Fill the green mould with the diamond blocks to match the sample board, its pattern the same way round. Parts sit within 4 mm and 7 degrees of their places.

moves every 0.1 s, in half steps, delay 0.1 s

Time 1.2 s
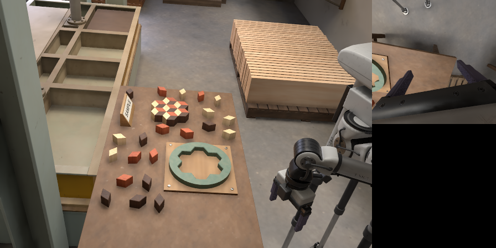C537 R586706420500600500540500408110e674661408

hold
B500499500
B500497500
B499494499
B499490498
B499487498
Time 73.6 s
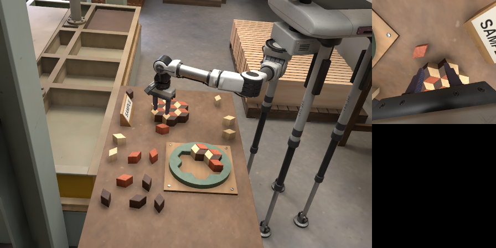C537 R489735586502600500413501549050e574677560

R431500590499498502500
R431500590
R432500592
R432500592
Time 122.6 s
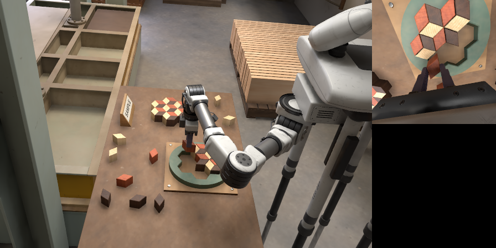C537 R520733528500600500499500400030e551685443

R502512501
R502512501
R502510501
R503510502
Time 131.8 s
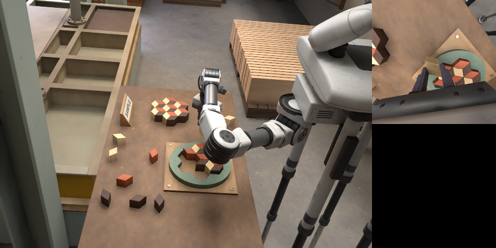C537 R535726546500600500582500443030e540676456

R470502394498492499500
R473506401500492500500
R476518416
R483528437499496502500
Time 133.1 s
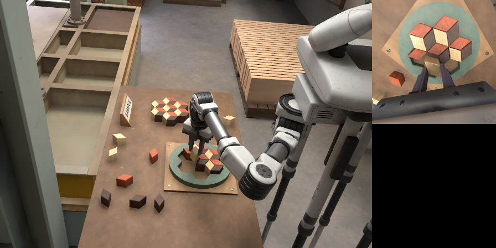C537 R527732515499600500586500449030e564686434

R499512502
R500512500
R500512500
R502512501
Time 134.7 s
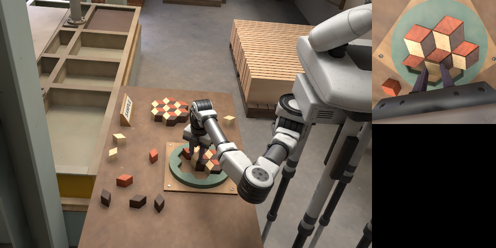C537 R528741516501600500586499448030e563690434

R500502500500500500510
hold
hold
hold
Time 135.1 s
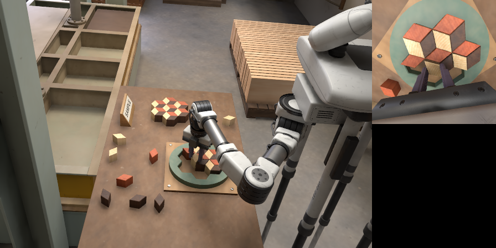C537 R528742516501600500586499448036e563690434

hold
hold
R498492499
R494480501e494498505
R475468506500502500500
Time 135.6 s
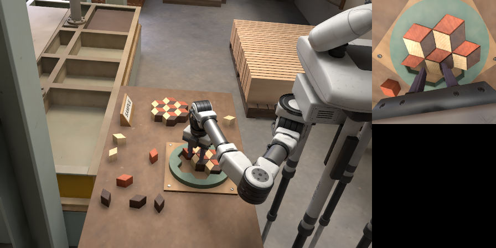C537 R528741516501600500586499448040e563690434

R450464512500504500510
R421472515499508502500
R400488519500510500500
R390498522500510500500
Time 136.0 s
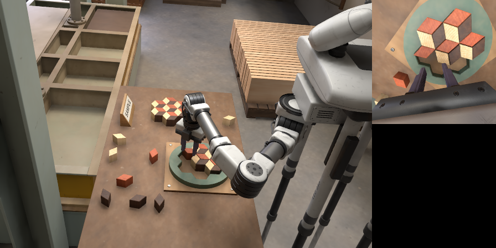C537 R518735518500600499584499446042e557687438

R389504523502510501500
R393514521500510503500
R405526518500508503500
R433526512
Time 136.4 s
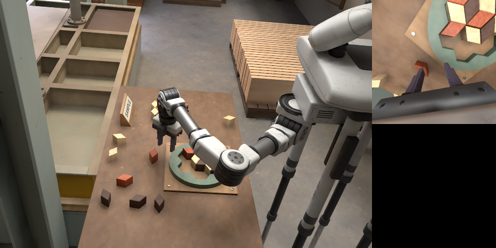C537 R495736523501600500580499440050e545687449

R462520506
R486510502
hold
R500500500
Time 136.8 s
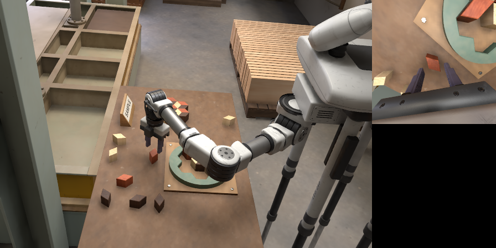C537 R486740524500600500579500439050e541689454

hold
R500502500
R500510500500502500500
R500518500
R500526500
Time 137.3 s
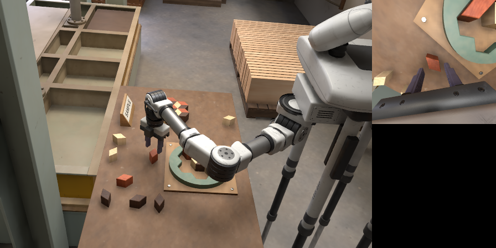C537 R486741524500600500579500438050e541689453

R500528500
R498522499
R498512499
R500506500
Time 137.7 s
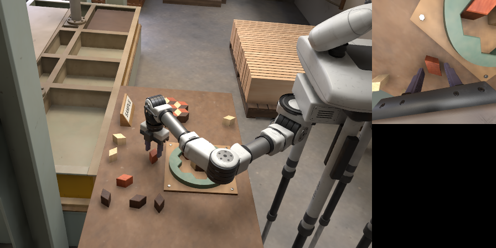C537 R486746524500600500578500438050e541691453

hold
hold
R500500500500502500460
R500500500500502500460
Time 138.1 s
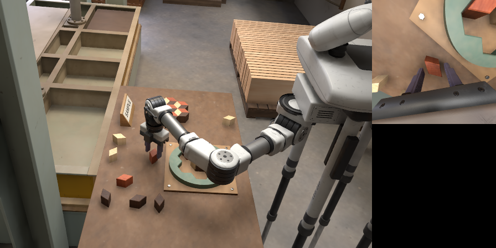C537 R486746524500600500578500438050e541692453

R500500500500500500460
hold
R500500500500500500464
hold
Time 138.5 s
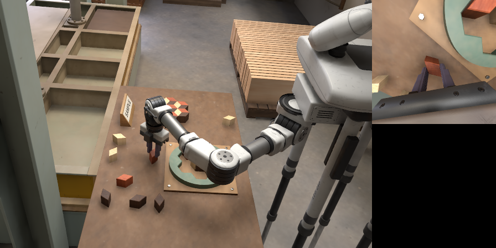C537 R486746524500600500578500437030e541692453

R500498500
R500486500500498500500
R503468500500494500500
R510440497500484500500
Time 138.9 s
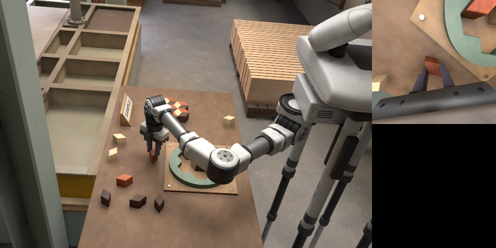C537 R486745524500600500579500438030e541691453

R518420493500474500500e506468495
R533420487500466500500e517466485
R547436481500462500500e527466475
R559462475500460500500e544452463
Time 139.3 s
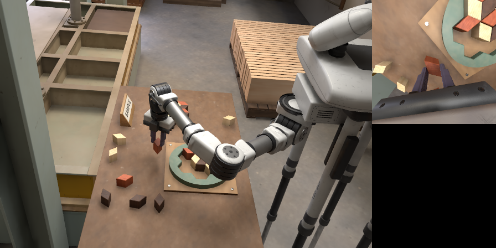C537 R491730522499600499589500455030e543685451

R568486471500460497500e552454459
R570498471500460497500e556470457
R570500471501460498500
R572500469500460500500
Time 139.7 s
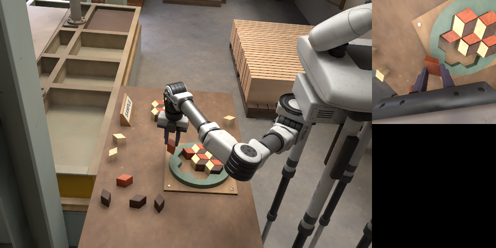C537 R505726517500600499599500483030e553677443

R572500469500460500500
R572500469501460498500
R569500470501460498500
R569502470500460497500
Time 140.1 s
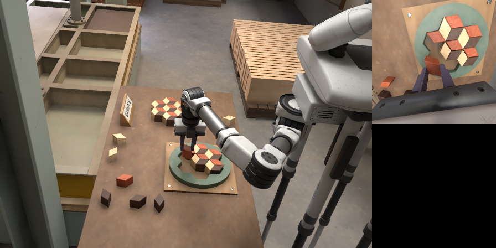C537 R520726510500600500599500512030e565675435

R565506472498460499500
R553518477498462499500
R541528483500464500500
R525528491501474498500
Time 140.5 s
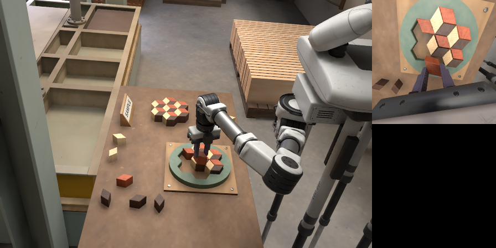C537 R532729505500600499592500540030e578673429

R512520494501484498500
hold
R500504500
hold
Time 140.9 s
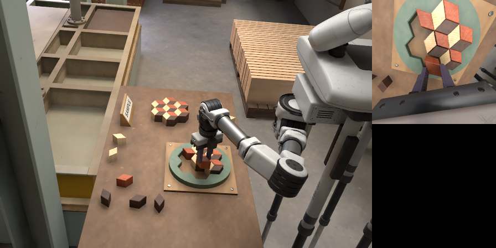C537 R534732504501600500587499549030e582674427

R500500500
hold
R500504500
R502510501
R503512500
R501510498
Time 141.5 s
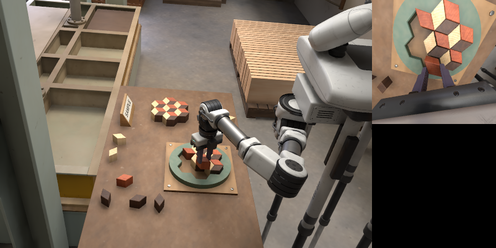C537 R535733504501600500587499549030e582675427

R500510500
R500512500
R502512501
R502510501
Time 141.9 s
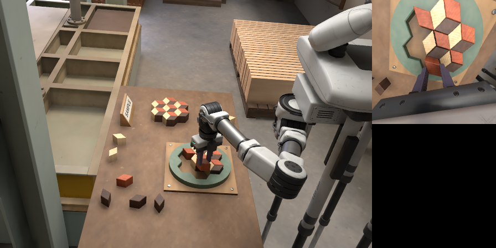C537 R535736504501600500587499549030e582676427

R502510504
R502510504
R503510502
R503510502
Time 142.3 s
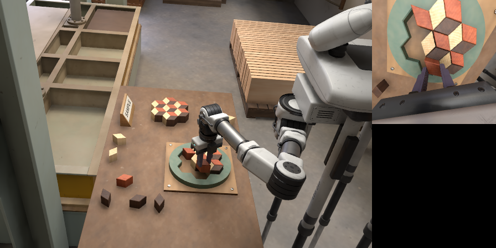C537 R535738504501600500587499549030e581677427

R502512501
R500512500
R498512499
R498510499
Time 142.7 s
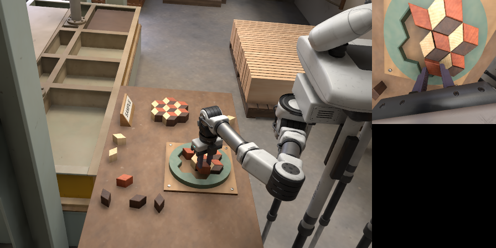C537 R536740505501600500587499549030e581678427

R498508499
R498504499500500500510
hold
R500500500
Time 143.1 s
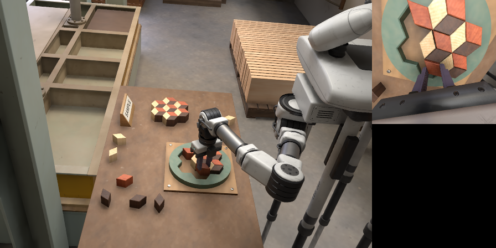C537 R535742504501600500587499549030e581679427

hold
hold
hold
R500492500
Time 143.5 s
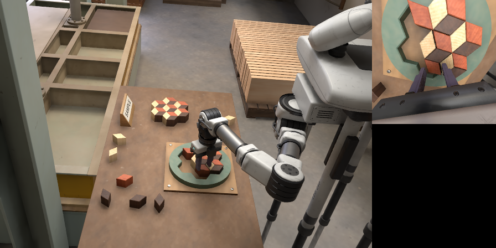C537 R535742504501600500587499549040e581679427

R497482498
R489468489
R477462477500498500510
R460472457
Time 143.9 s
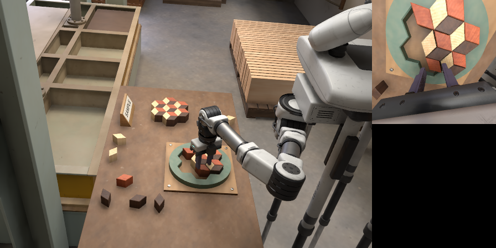C537 R534738504501600500587499549040e582677427

R442488441500498500500
R430498426500496500500
R423500420
R419500418499496502500
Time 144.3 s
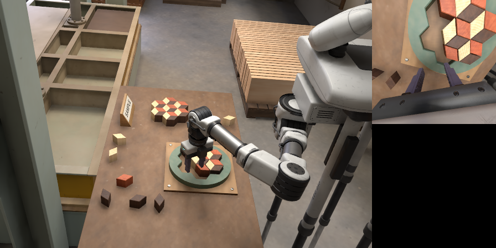C537 R523735492501600500586499550050e584677426

R419500418
R421502419499496502500
R424504421
R436514433
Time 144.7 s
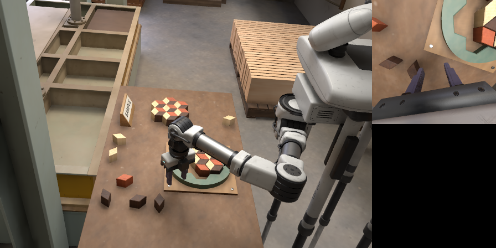C537 R506735475501600500585499553050e582679427

R449524448497498500500
R467524467
R482518484
hold
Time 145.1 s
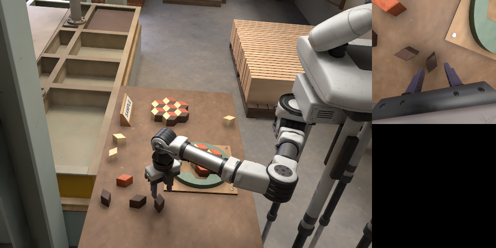C537 R495739464502600499584499554050e577681428

R498502499
hold
hold
R500510500
R500520500
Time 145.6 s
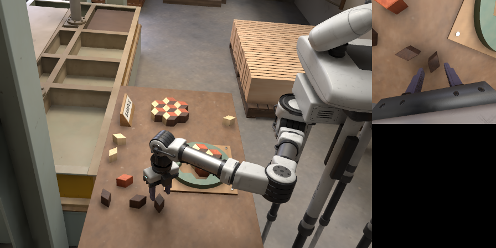C537 R495740463501600499584500554050e577682428

R500528500
R498528499
R500522500
R500512500502502501500
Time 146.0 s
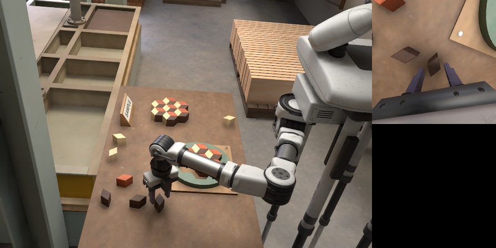C537 R495745463501600499584500554050e577684428

R500506500
R500502500500500500500
hold
R500500500500500500460
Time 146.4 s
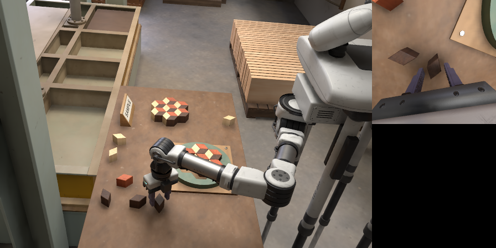C537 R495747463501600500585500553050e577685428

R500500500500500500460
R500500500500500500460
hold
R500500500500500500462
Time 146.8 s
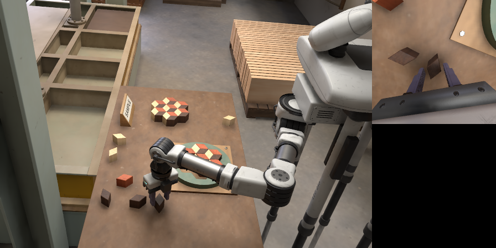C537 R495747463501600499585500553038e577685428

hold
R500498500
R500486500500502500500
R500468503500508500500
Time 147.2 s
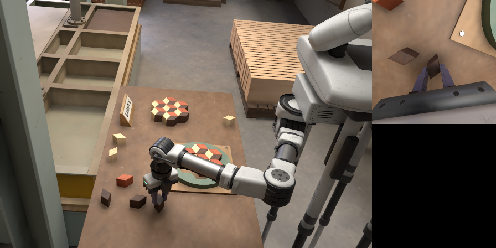C537 R495746463501600499585500553030e577685428

R506440512500520500500
R512420524500532500500
R519420545500538500500e499470504
R527436564501540498500
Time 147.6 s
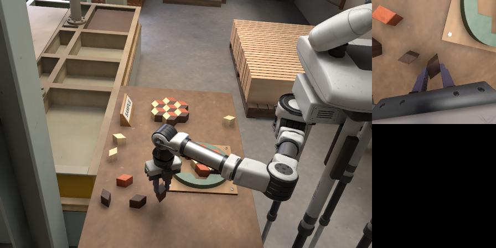C537 R496733466500600499592500538030e577679428

R535464582501540498500
R541486592500540500500
R544498597500540500500
R543500599501540498500
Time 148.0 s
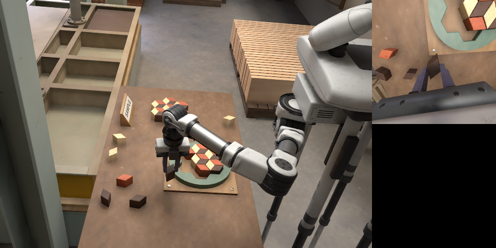C537 R504726484500600499599500510030e576676429

R543500599501540498500
R543500599501540498500
R541502594500540500500
R537506589500540500500
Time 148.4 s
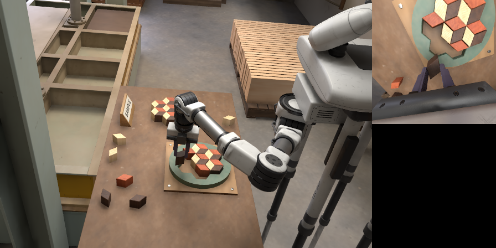C537 R513726504500600499598500481030e569675433

R531518574501540498500
R523528555501538498500
R514528531502530501500
R508520516502520501500
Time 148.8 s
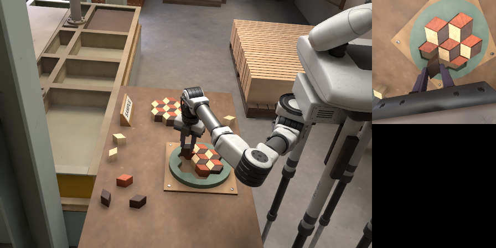C537 R519730518500600499589499454030e560677438

R504510505
hold
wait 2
R500502500
R500506500498500499500
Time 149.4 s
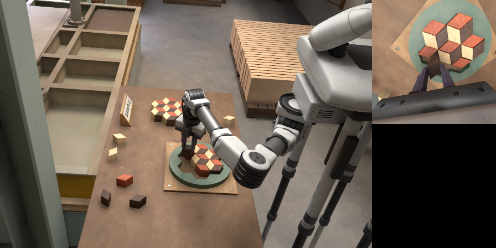C537 R520732519500600500586500449030e559678438

R500510500
R499512502
R502510501
R502510501
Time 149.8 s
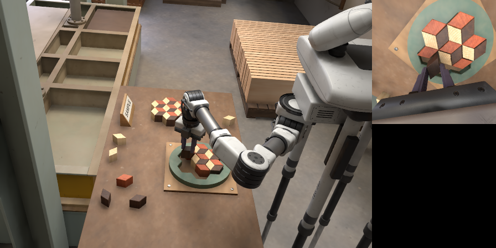C537 R520734520500600499586499449030e558679439

R504510501
R506508502
R506508502
R506508502
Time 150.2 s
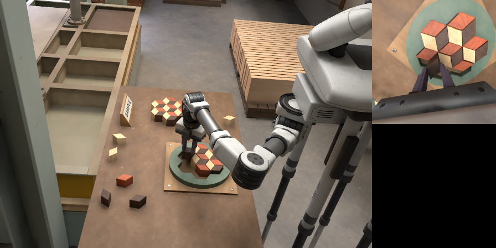C537 R521736520500600499586499449030e558680438

R505508504
R503508502
R503510502
R503510500
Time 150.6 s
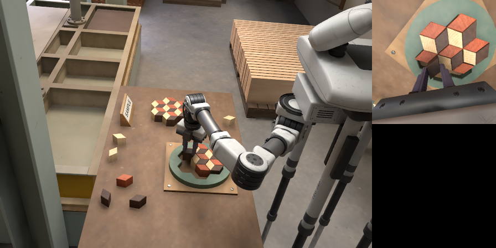C537 R522738520500600499586499449030e558681438

R500510500
R498510499
R500510500
R500510500
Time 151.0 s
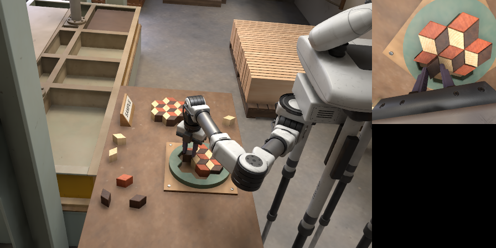C537 R522740520500600499586499449030e558682438

R500510500
hold
R500502500500500500510
hold
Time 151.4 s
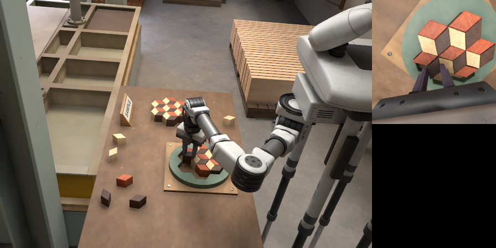C537 R522742520500600499586499449030e558683438

hold
hold
hold
hold
hold
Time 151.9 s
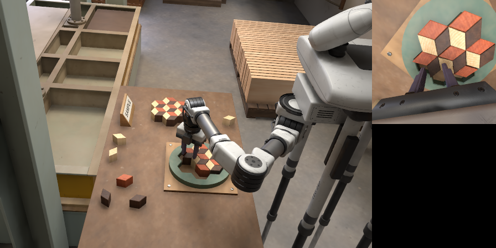C537 R522742520500600499586499449040e558683438

hold
R500492500
R494482501500502500500
R477468500500504500500
R456462501500506500510
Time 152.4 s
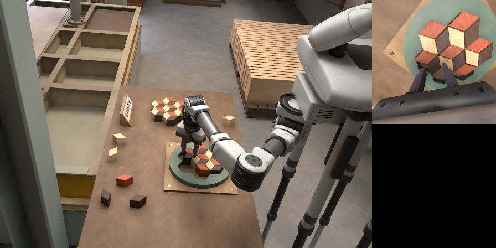C537 R521739520500600499586499448040e558682438

R426472501500510500500
R402488503500514500500
R389498503500516500500
R386502503500518500500
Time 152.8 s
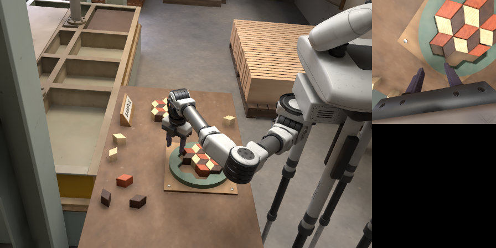C537 R504735521501600499581499442050e552680443

R384502504499520502500
R384500504500520503500
R386500503500518503500
R385502502500518503500
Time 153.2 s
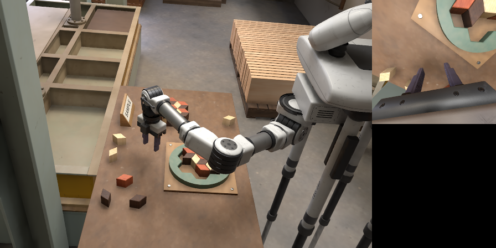C537 R480735522501600499572499431050e541681454

R384502504499518502500
R386506503499518502500
R396516504500514503500
R409524503500510503500
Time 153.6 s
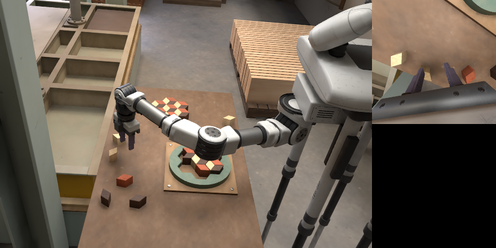C537 R457736522501600499563499423050e531682469

R436524501500506503500
R466520502499504502500
R487510497
hold
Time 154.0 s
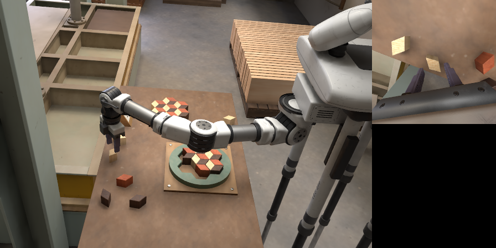C537 R445740523501600499560499420050e525685481

R498500499
hold
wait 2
R500510500
R500520500
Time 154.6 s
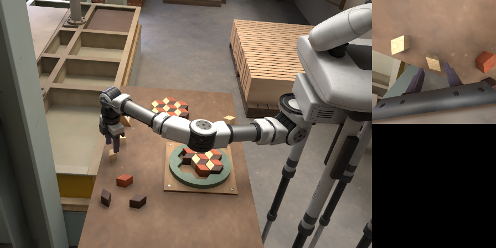C537 R445740523500600499560499420050e525685482

R500528500
R500528500
R500522500
R500514500
